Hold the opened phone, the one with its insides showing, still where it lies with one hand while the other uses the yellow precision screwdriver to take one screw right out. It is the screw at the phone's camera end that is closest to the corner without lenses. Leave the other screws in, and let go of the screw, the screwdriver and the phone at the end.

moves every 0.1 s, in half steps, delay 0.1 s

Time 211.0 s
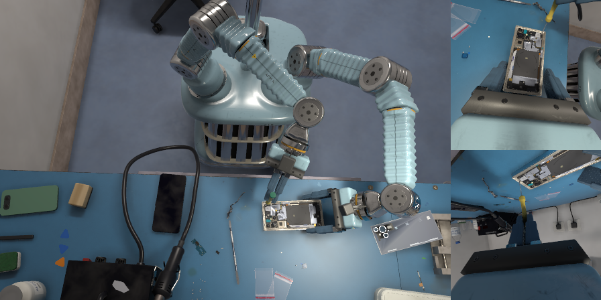C570 R531709292467552421592500462008e495673396 L558729287425567498497500600077e606691368

R498510500504466499500
R498510500504466501500
R498510500504466501500
R498510500504466501500
R498510500504466499500
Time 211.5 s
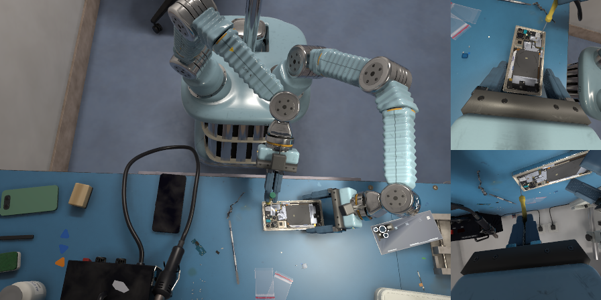C570 R531709292491552415599501490008e482669400 L558729287425567498497500600077e606691368

R498510500504466501500
R498510500504466501500
R500510500504466501500
R500510500504466501500
R500510502504468501500
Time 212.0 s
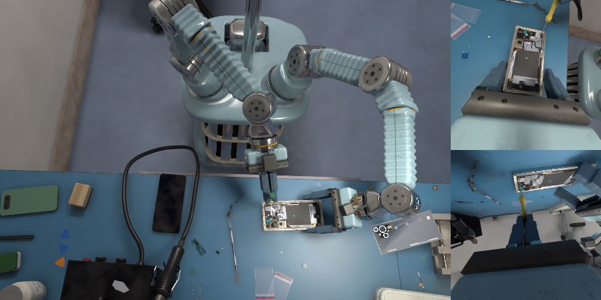C570 R531709292517553417598500520008e471668402 L558729287425567498497500600077e606691368

R500510502502466502500
R500510502502466502500
R500510502502466502500
R500510500502466502500
R500510500502466502500
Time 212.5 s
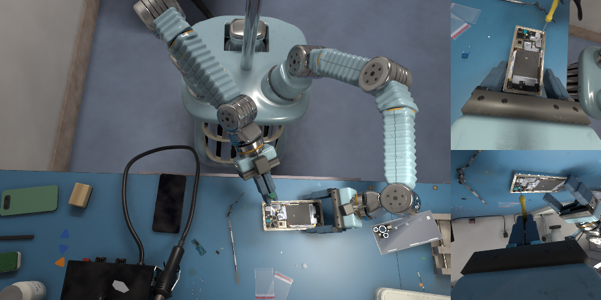C570 R532709292542553426587500550008e460670400 L558729287425567498497500600077e606691368

R500510500502466502500
R500510500502466502500
R500510500502466502500
R502510500502466502500
R502510500502466502500
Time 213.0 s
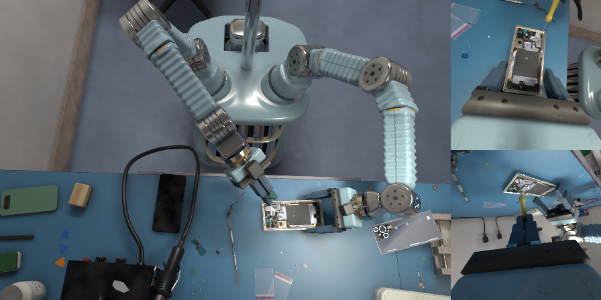C570 R532709292560554440571500571008e453673394 L558729287426567498497500600077e606691368

R502510502500466502500
R502510502500466500500
R502510502500466500500
R502508500502466502500
R502508502500464502500
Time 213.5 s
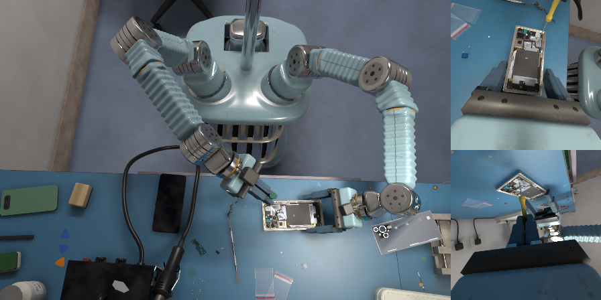C570 R532709293574554460548500588008e447680385 L558729287426567498497500600077e606691368

R500508502500466500500
R500508502500466500500
R502508500500466500500
R502508502500464500500
R502508502500466500500
